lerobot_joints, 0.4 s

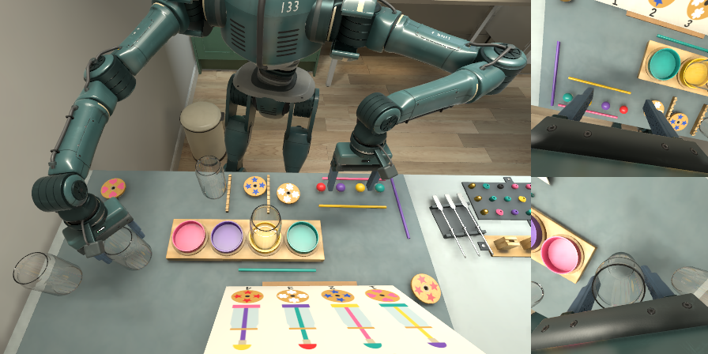R joints 78 18 -70 39 77 -83 -40, 654 -199 112, 9 15 -98, 85 -52 0, 74. L joints 93 71 -94 126 -100 85 -109, 393 292 164, 17 5 -98, 26 -97 0, 88. Torso joints 419. Base. Camera 770 156 726, -52 -11 -84, -24 97 2
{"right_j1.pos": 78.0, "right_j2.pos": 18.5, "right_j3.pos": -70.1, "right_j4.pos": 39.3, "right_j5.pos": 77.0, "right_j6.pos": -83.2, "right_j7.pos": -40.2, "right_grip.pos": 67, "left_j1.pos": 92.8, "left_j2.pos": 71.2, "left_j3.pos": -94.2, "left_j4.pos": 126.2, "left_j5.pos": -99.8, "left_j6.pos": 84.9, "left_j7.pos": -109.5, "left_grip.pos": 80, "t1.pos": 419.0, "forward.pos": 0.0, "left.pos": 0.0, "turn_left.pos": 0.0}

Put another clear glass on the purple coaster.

{"right_j1.pos": 82.8, "right_j2.pos": 20.0, "right_j3.pos": -70.6, "right_j4.pos": 46.6, "right_j5.pos": 79.0, "right_j6.pos": -88.9, "right_j7.pos": -33.9, "right_grip.pos": 58, "left_j1.pos": 93.2, "left_j2.pos": 71.3, "left_j3.pos": -93.8, "left_j4.pos": 126.2, "left_j5.pos": -99.2, "left_j6.pos": 85.4, "left_j7.pos": -109.6, "left_grip.pos": 80, "t1.pos": 415.2, "forward.pos": 0.0, "left.pos": 0.0, "turn_left.pos": 0.0}
